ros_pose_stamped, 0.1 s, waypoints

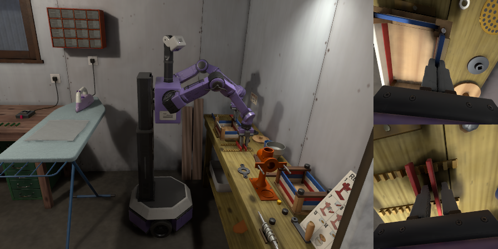R 551 -235 26, 0 0 -100, 100 0 0, 24. L 567 42 109, 0 0 -100, 100 -1 0, 6. Base. Camera 10 -1675 760, 10 92 -38, 100 -9 4
right_pose: {position: {x: 0.5512, y: -0.2350, z: 0.0263}, orientation: {x: 0.707, y: 0.707, z: 0.000, w: 0.000}}
right_gripper: {position: 0.0243}
left_pose: {position: {x: 0.5669, y: 0.0424, z: 0.1093}, orientation: {x: 0.710, y: 0.704, z: 0.000, w: 0.000}}
left_gripper: {position: 0.0063}
base: {forward: 0.0000, left: 0.0000, turn_left: 0.000}

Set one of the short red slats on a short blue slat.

right_pose: {position: {x: 0.5510, y: -0.2350, z: 0.0266}, orientation: {x: 0.707, y: 0.707, z: 0.001, w: -0.002}}
right_gripper: {position: 0.0003}
left_pose: {position: {x: 0.5667, y: 0.0423, z: 0.1096}, orientation: {x: 0.712, y: 0.703, z: 0.000, w: 0.001}}
left_gripper: {position: 0.0003}
base: {forward: 0.0000, left: 0.0000, turn_left: 0.001}
